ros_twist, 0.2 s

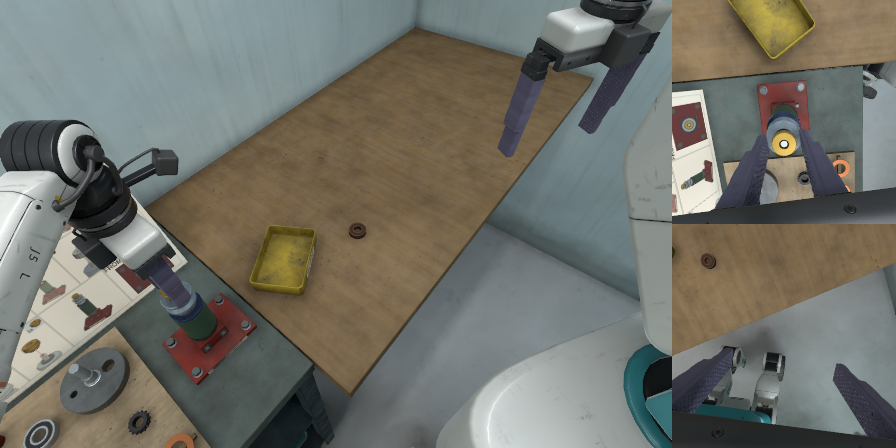R 409 -161 317, 0 0 -100, 0 -100 0, 128. L 432 427 192, 0 0 -100, -83 -56 0, 40. Base. Camera 95 249 658, 61 -16 -78, -31 -95 -6

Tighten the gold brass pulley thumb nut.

right_twist: {linear: {x: 0.000, y: 0.000, z: 0.000}, angular: {x: 0.00, y: 0.00, z: 0.00}}
right_gripper: {position: 0.128}
left_twist: {linear: {x: 0.000, y: 0.000, z: 0.000}, angular: {x: 0.00, y: 0.00, z: 0.04}}
left_gripper: {position: 0.000}
cmd_vel: {linear: {x: 0.000, y: 0.000}, angular: {z: 0.00}}
